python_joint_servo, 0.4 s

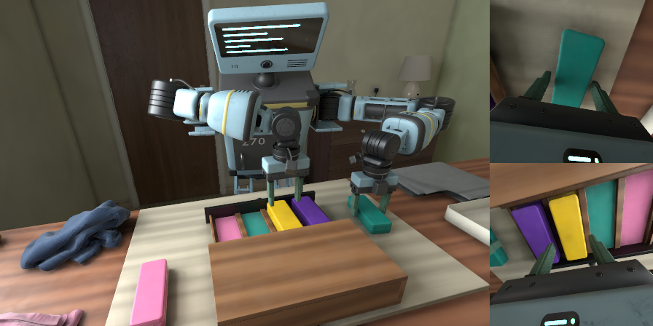R joints 139 9 -104 92 -71 79 67, 476 15 922, -1 0 -100, 21 -98 0, 65. L joints 122 60 -97 121 -93 84 -116, 437 271 843, 0 0 -100, -5 100 0, 76. Torso joints 353. Base. Camera 1052 -84 1277, -92 -1 -39, 1 100 -5
right.servo_j([2.429, 0.160, -1.821, 1.609, -1.247, 1.374, 1.165])
right.gripper.move(0.065)
left.servo_j([2.128, 1.050, -1.698, 2.120, -1.616, 1.470, -2.022])
left.gripper.move(0.076)
torso.move(0.353)
base.move(0.000, 0.000, 0.000)

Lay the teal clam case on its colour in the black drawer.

left.gripper.move(0.054)
